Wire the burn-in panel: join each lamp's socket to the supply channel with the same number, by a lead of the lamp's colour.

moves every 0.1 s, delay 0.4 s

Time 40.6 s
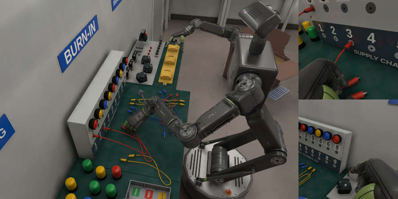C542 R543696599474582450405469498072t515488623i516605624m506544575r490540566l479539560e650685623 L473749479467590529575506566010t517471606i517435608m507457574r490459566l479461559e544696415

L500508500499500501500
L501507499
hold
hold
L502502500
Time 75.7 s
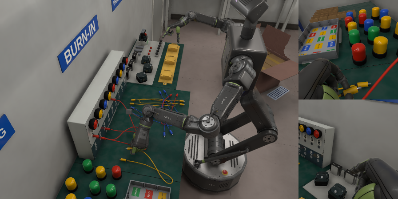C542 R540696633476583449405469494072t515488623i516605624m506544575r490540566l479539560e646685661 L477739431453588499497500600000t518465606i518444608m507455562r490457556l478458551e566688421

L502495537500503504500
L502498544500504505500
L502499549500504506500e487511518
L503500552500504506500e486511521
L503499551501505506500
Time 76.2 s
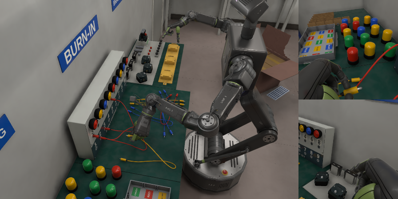C542 R540696633476583449405469494072t515488623i516605624m506544575r490540566l479539560e646685661 L477731447447585502503500600001t517465606i520444608m507455562r490457556l478458550e563690424

L502500546501505505500
L499502540501504505500
L495504534500503504500
L492506530500503504500e489507522
L487508525501503504500
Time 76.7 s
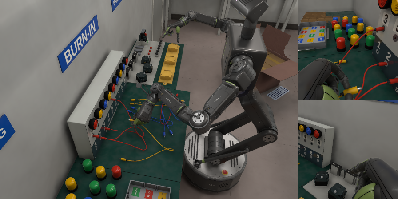C542 R540696633476583449405469494072t515488623i516605624m506544575r490540566l479539560e646685661 L478731474439579507512500599001t517465606i520444608m507455562r490457556l478458550e557696435

L483512521501503504500
L479515516501503503500
L476517512501502503500t501490495i501510494
L475516507t501488494i501511493
L476515505500501501500t502486493i502513492
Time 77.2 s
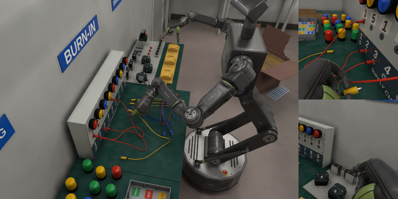C542 R540696633476582449405469494072t515488623i516605624m506544575r490540566l479539560e646685661 L473734489434574511517500599001t517465606i520444608m507455562r490457556l478458550e552701447

L481512503t502485491i502514491e494498515
L488509501t502483490i503515490
L495503499t502485491i503515491
L499500499t502489494i502511494
Lt501492496i501508496
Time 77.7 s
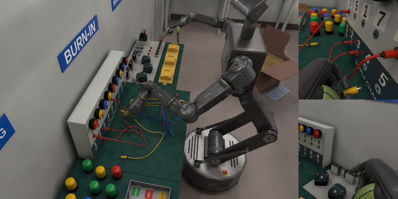C542 R540696633476583449405469494072t515488623i516605624m506544575r490540566l479539560e646685661 L460744495432572513519500598000t517465606i519444608m507455562r490457556l478458550e549703458

hold
hold
hold
hold
L497502499
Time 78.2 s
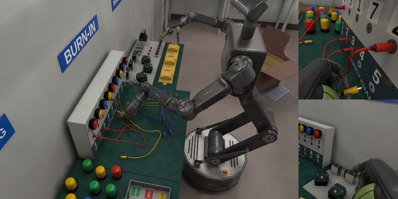C542 R540696633476582449405469494072t515488623i516605624m506544575r490540566l479539560e646685661 L458745496432572513519500598000t518465606i520444608m507455562r490457556l478458550e548702459

L494504499
L492505499
L492505499
L492503500
L492501501
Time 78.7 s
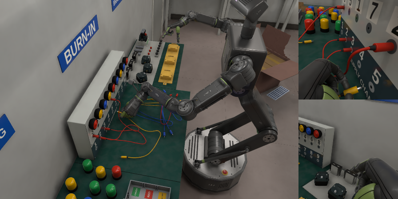C542 R540696633476582449405469494072t515488623i516605624m506544575r490540566l479539560e646685661 L457746496432572513519500598000t518465606i519444608m507455562r490457556l478458550e548702461

L493500500
L495499499
L496499500
L496498501t501491495i501509495
L497496501t502489495i502511494
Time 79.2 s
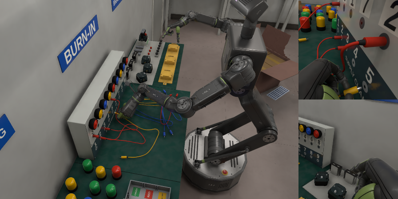C542 R540696633476582449405469494072t515488623i516605624m506544575r490540566l479539560e646685661 L452748496432572513519500598000t518465606i519444608m507455562r490457556l478458550e546702465

L499493501t502487494i502512493
L499491501t502486493i502514492
L499489503t503484491i499515490
L500491503t504483489i499517488
hold
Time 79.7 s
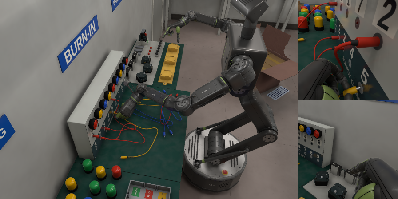C542 R540696633476582449405469494072t515488623i516605624m506544575r490540566l479539560e646685661 L451747496432572513519501598000t517464606i523444609m507455562r490457556l478458550e546702466

hold
Li503518488
hold
hold
hold
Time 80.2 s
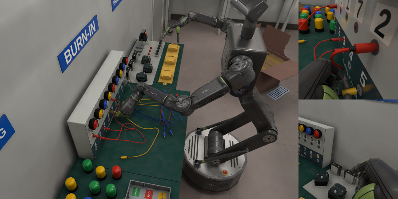C542 R540696633476582449405469494072t515488623i516605624m506544575r490540566l479539560e646685661 L451745497432572513519500598000t515464606i519443609m507455562r490457556l478458550e545701466

L499494503t505480487i504520485
L499491505t507475482i506525480
L497491506t507474481i506525479
L495494507i506526478
L493495508
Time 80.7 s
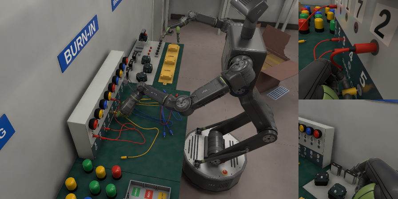C542 R540696633476582449405469494072t515488623i516605624m506544575r490540566l479539560e646685661 L451745497432572513519500598000t515464606i519443609m507455562r490457556l478458550e545701466

L493495509t506474481i507527478
L492494510
L491494511
L492495510
L495495509
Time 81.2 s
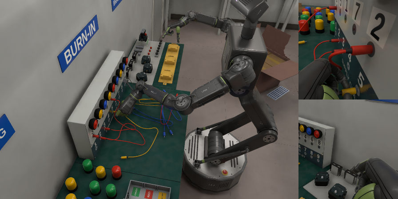C542 R540696633476583449405469494072t515488623i516605624m506544575r490540566l479539560e646685661 L450744498432573512518501598000t515463606i518442610m507455562r490457556l478458550e545700468

hold
hold
L498497504501501501500t506479485i506527480m500500501r500500501l500500501
L500498500t505490493i504516489m500501505r500501504l501501503
L500499500500500500500t503504500i501501496m500502508r500502509l501503507
L501498501t503510502i500495498m500500506r500501506l501502507
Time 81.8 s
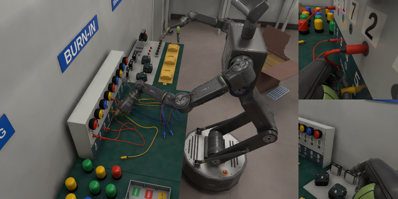C542 R540695633476583449405469494072t515488623i516605624m506544575r490540566l479539560e646685661 L449744499432573512518501598000t515461605i518440610m507455562r490457556l478458550e544700470

L505495501t502511503m500500506r500501504l500501505e499497494
L511492498t501508502i500495500m500500505r500500504
L519490495t500502499i500498499r500500504l500500501
L526487494i500500499r500500502l501500501
L533484492i500501500
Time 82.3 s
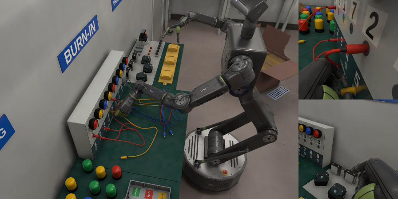C542 R539696634476582449405469494072t515488623i516605624m506544575r490540566l479539560e646685661 L450743499432572512518500598008t518469607i518436608m507456570r490459563l479461558e544700469

L539482491
L539481491e511499471
L537482490e510497474
L532485488e510497476
L526488484e511497478
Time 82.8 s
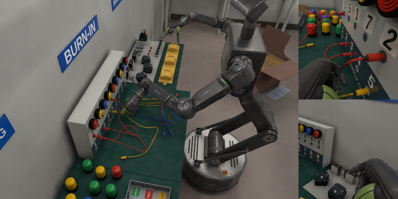C542 R540696633476582449405469494072t515488623i516605624m506544575r490540566l479539560e646685661 L464736496432572512518500598010t518471606i518435608m507457574r490459566l479461559e549701455

L520490478500499499500e511495478
L515492473500498498500e510493478
L508494469500496497500e509491479
L503495464499495496500
L498497458499494494500
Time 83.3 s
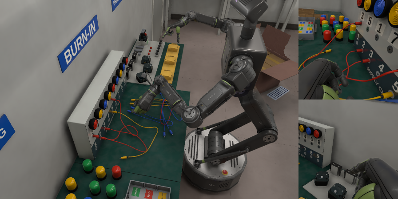C542 R540696633476582449405469494072t515488623i516605624m506544575r490540566l479539560e646685661 L479729489432572512518500598010t518471606i518435608m507457574r490459566l479461559e555699442

L495499453500493494500
L494499450500493494500
L494498449500493493500e508485482
L493498449500492493500e506485485
L493498450501492494500e505487488
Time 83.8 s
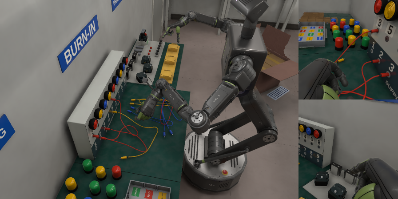C542 R540696633476582449405469494072t515488623i516605624m506544575r490540566l479539560e646685661 L481728470437578505509500600010t518471606i518435608m507457574r490459566l479461559e560694431

L494501455501493495500
L495503461500494495500
L496508468500495495500
L496513473500495496500
L497519479501496497500
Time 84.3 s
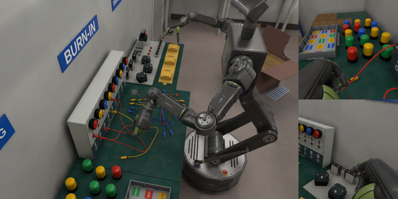C542 R540696633476583449405469494072t515488623i516605624m506544575r490540566l479539560e646685661 L477728441447585498494499600010t518471606i518435608m507457574r490459566l479461559e563688423

L498524486501496497500
L498526492500497497500
L499527496500498498500
L500522499
L501515500
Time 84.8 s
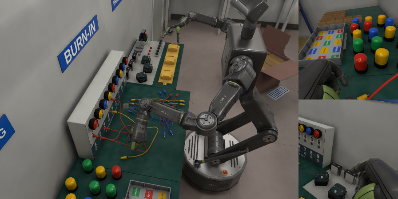C542 R539696633476583449405469494072t515488623i516605624m506544575r490540566l479539560e646685661 L474737427455589494485499599010t518471606i518435608m507457574r490459566l479461559e563689425

L501506500
L501501500
hold
hold
L497503499500499500500
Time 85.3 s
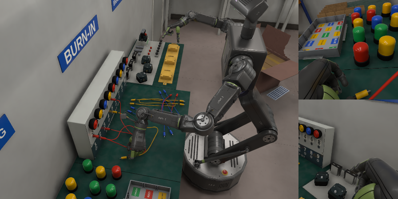C542 R539696633476583449405469494072t515488623i516605624m506544575r490540566l479539560e646685661 L474748426456590494484499599010t518471606i518435608m507457574r490459566l479461559e562693428

L493506498e492500508
L491508499499499500500
L491509498
L493511499500499500500
L495510498
L498510499
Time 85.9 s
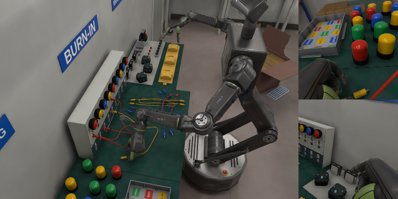C542 R539696633476583449405469494072t515488623i516605624m506544575r490540566l479539560e646685661 L471750426457590492482500598010t518471606i518435608m507457574r490459566l479461559e559693431

L500508500
L501505500t499499501
hold
hold
Lt498495500i500505500
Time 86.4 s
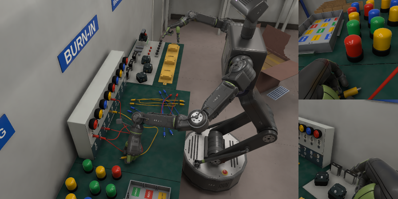C542 R540696633476583449405469494072t515488623i516605624m506544575r490540566l479539560e646685661 L468755425457590492482500598010t518471606i518435608m507457574r490459566l479461559e557696435

hold
Li500505500
Li501505500
Li501505500
Lt499498500i500500501
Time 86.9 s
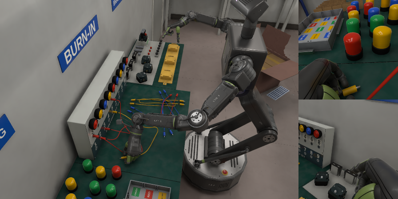C542 R540696633476582449405469494072t515488623i516605624m506544575r490540566l479539560e646685661 L468756426456590492482500598005t519468607i518438608m507457574r490459566l479461559e557696435

Lt499499499i500503499m500500499
Lt500495497i501506497m500500497r500500497l500500498
Lt500493496i502509496
Lm500500497r500500497l500500497
Lt499493497m500500497r500500497
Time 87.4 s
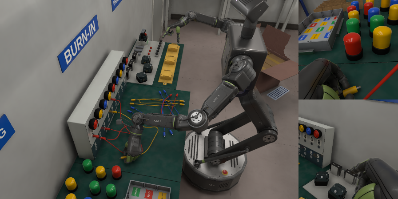C542 R540696633476583449405469494072t515488623i516605624m506544575r490540566l479539560e646685661 L468756425456590492481500598002t519466606i518442608m507457574r490459566l479461559e557696435

Lm500500497r500500497l501499498
Lt499492497i500508496m500500497r500500497l501499498
Lm500500497r500500497l500499498
hold
Lm500500497r500499497l500500498
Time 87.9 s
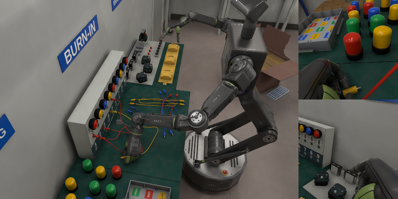C542 R540696633476583449405469494072t515488623i516605624m506544575r490540566l479539560e646685661 L468756426457590492481500598000t519465606i520444608m507457569r490459562l479460556e557696435

hold
Lt500490495i502510495m500499498l500499498
L501496499t501485492i503514492r499499499
L500490499500499500500t501483491i503516490m500499499
L500481500500499501500t501485492i503514491m500499499r500499499
L500475501500501501500t500489495i502511494m500499498r500499499l500500499
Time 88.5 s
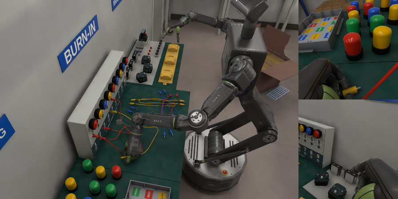C542 R540696633476583449405469494072t515488623i516605624m506544575r490540566l479539560e646685661 L468756426457590492482500598000t519465606i519444608m507456564r490459557l478459552e557696435

L500471502499504502500t500492496i501508496
L499469503499507504500
L498471505499508504500
L497473507500508504500e505488487
L496476510500508505500
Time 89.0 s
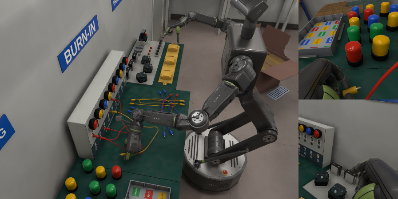C542 R540696633476583449405469494072t515488623i516605624m506544575r490540566l479539560e646685661 L468745426454589493485500599001t518465606i518444608m507455562r490457556l478458551e558693432

L495478512500508505500
L494481516500509504500
L492482518500509504500
L489484520500509505500
L487485520500509505500
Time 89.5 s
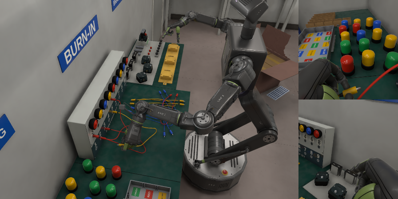C542 R540696633476583449405469494072t515488623i516605624m506544575r490540566l479539560e646685661 L465733431447585499498500600001t518465606i518444608m507455562r490457556l478458551e561688426

L484486517501509505500
L482487514501507504500
L481490510500505503500
L480492508
L483494504
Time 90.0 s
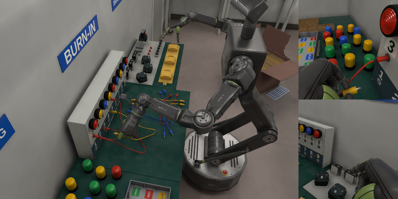C542 R540696633476583449405469494072t515488623i516605624m506544575r490540566l479539560e646685661 L458724442440580510516500599001t518465606i518444608m507455562r490457556l478458551e559687427

L488496503501500500500
L495497501
hold
hold
hold
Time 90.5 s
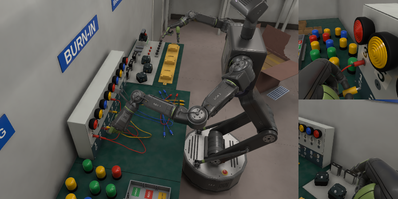C542 R539696633476583449405469494072t515488623i516605624m506544575r490540566l479539560e646685661 L449721446440579512519500598001t518465606i518444608m507455562r490457556l478458551e553687433

hold
hold
L501500499
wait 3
L496500501
L492501502
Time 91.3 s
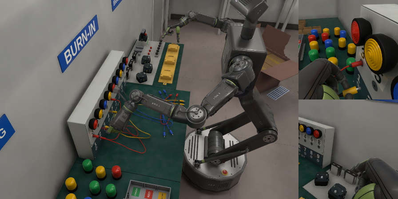C542 R539696633476583449405469494072t515488623i516605624m506544575r490540566l479539560e646685661 L449721446439579512519500598001t518465606i518444608m507455562r490457556l478458551e553687433

L491501503e492497509
L491501502
L491500502
L492500502
L493499501
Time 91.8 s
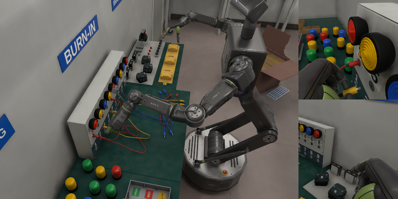C542 R539696633476583449405469494072t515488623i516605624m506544575r490540566l479539560e646685661 L446721446440579512519500598001t518465606i518444608m507455562r490457556l478458551e551687436

L495499501
L496498501
L496498501
L496497501t501490495i502510494m500500501
L498496501t502488494i502512493
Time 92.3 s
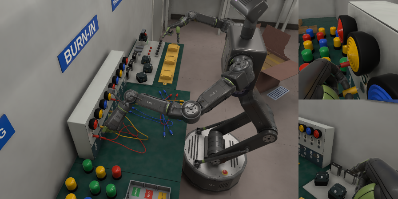C542 R540696633476583449405469494072t515488623i516605624m506544575r490540566l479539560e646685661 L441722447440579512519500598001t517465606i518444608m507455562r490457556l478458551e548686440

L499494501t503487493i503513492
L499494501t503485492i502515491
L499494503t504484491i500516489
Lt505483490
hold
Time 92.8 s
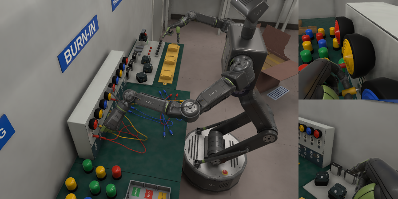C542 R539696633476583449405469494072t515488623i516605624m506544575r490540566l479539560e646685661 L440721447440579512519500598000t515465606i521444608m507455563r490457556l478458551e547686441

hold
hold
hold
hold
hold
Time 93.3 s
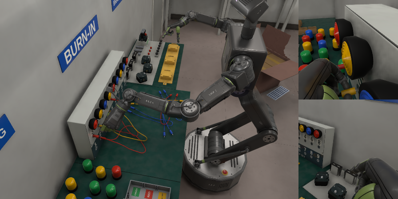C542 R540696633476583449405469494072t515488623i516605624m506544575r490540566l479539560e646685661 L440720448440579512519500598000t516465606i518444608m507455563r490457556l478458551e547686442

hold
L499495502t506476484i505522483
L499493504t507474482i506524481
L497493506
L495494507i506525480
L493494508
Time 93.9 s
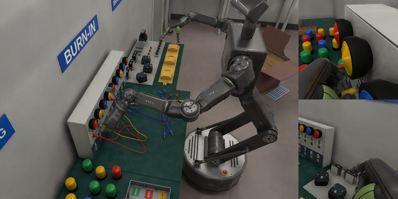C542 R540696633476583449405469494072t515488623i516605624m506544575r490540566l479539560e646685661 L440720448440579511519500598000t516465606i518444608m507455563r490457556l478458551e547685442

L492495509
L491495511
L491495512
hold
hold
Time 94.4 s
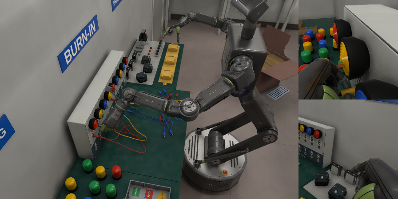C542 R540696633476583449405469494072t515488623i516605624m506544575r490540566l479539560e646685661 L440720448440579511518500598000t516464606i518443609m507455563r490457556l478458551e546685444

hold
Rt500505501i500495501 L497497506500501501500t505475483
Rt500512501i500489501 L499498502500500500500t504482488i505520485m500501502r500501502l501501501
Rt500513501i500487501 L499498501t503496496i502506494m500502507r500501504l501502505
Rt500512498i499487494 L500498502t502506501i500495498m499500508r500503507l500501505
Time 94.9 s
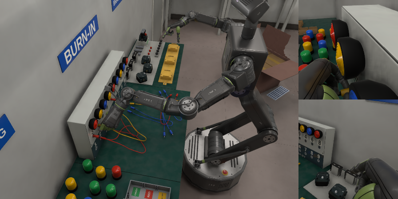C542 R540695632476583449405469494072t515488623i516605624m506544575r490540566l479539560e646685661 L439720449440579510517500598000t516463606i518442609m507455563r490457556l478458551e545685445

Rt500510493i500487487 L504496502t502509503i499493499m499500506r500502507l500501507
Rt500513484i500487483 L511493500t501509504i499493500m500500506r500501506
Rt500510485i501490488 L521491496499501500500t500504500i499495500m500500502r500499504l501501503
Rt501511489i502490495 L526489494i500499500m500500502r500500502e516498474
Rt501511495i501490499 L526491494499505500500i500501500m500500501e518496472
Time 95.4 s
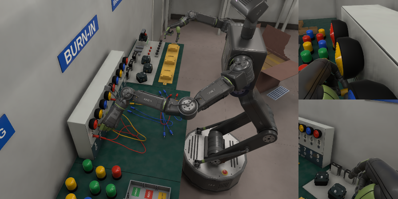C542 R539696633476583449405469494041t515507620i515582616m506544575r490540566l479539560e646685661 L439719450440579511518500598008t518469607i518437608m506456571r490460564l478460558e545685444

Rt501510498i501490500 L522494494499509500500
Rt501510500i500495500 L520496494498512499500
Rt500503500i500498499l500500499 L519497496497515499500t500499500
Rt501505497i502491495m500500498r500500498l500500498 L521497497497517500500
Rt500499500i500498500m501500500r500500499l500500499 L522496498497518500500
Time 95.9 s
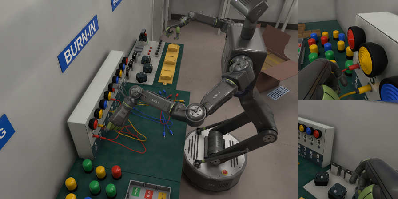C542 R540696633476582449405469494018t517523606i517568608m506544575r490540566l479539560e646685661 L451715447440579513524502597011t518471606i518435608m506456574r490460567l479461559e554684431

Rt501501500m500500501 L521495502496518500500
Rt500506499i500495500m500500499 L520493506496518500500
Rt500501500i500501500m499500500r500500501l500500501 L517492511497519501500
Ri500502501 L514491514497519501500
Ri499504501m500500501 L511490516497518501500
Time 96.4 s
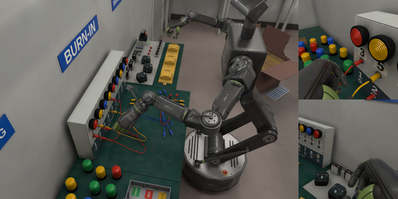C542 R540696633476583449405469494010t518529606i518564607m506544574r490540565l479539559e646685661 L463714447448581526555509583010t518470606i518435608m506456574r490460567l479461559e568680417

Rt500499501 L510490517497518501500
L508490518497519502500
L507490518497519502500
L506490519497518502500
L505490519497518502500
